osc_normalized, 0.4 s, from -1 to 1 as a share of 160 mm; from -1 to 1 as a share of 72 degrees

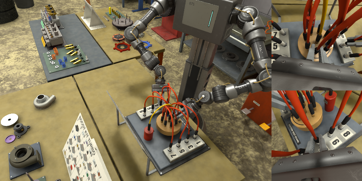R 514 35 920, 52 49 -70, 69 -73 1, 15. L 567 185 944, 51 -49 -71, -70 -71 -1, 15. Base. Camera 1336 498 1876, -57 -47 -68, -65 76 2

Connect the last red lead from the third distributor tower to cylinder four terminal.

[-0.001, 0.000, -0.094, 0.000, 0.000, 0.000, 0.99, -0.002, 0.002, -0.092, 0.000, 0.000, 0.000, 1.00, 0.000, 0.000, 0.000]
